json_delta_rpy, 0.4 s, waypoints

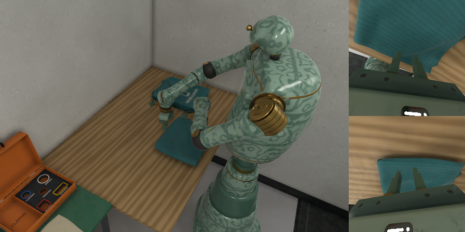R 462 -114 105, -1 0 -100, 0 -100 0, 30. L 273 -113 107, 0 -4 -100, 1 -100 4, 30. Base. Camera 232 1015 1203, 12 -74 -66, -98 -21 6

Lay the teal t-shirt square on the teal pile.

{"right": {"position": {"x": -0.4, "y": -0.2, "z": 0.2}, "rotation": {"roll": 0.0, "pitch": -0.1, "yaw": 0.0}}, "left": {"position": {"x": -0.5, "y": -0.3, "z": 0.1}}, "base": {"forward": 5.3, "left": 43.5, "turn_left": 11.6}}
